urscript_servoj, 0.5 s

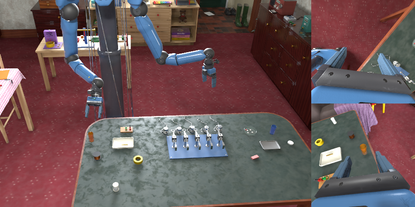R joints -35 -19 104 -47 -54 -114, 442 -121 127, 78 -17 -60, -22 -98 0, 72. L joints 72 19 88 1 -100 -140, 236 689 189, 5 12 -99, 93 36 9, 94. Torso joints 775. Base. Camera 1924 67 1257, -81 11 -58, 14 99 1
servoj([-0.6193, -0.3312, 1.8184, -0.8253, -0.9474, -1.9870]) # right
rq_move(59) # right
servoj([1.2573, 0.3391, 1.5395, 0.0112, -1.7497, -2.4504]) # left
rq_move(0) # left
set_torso([0.775])
set_base([0.000, 0.000, 0.0000])

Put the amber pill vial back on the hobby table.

halt
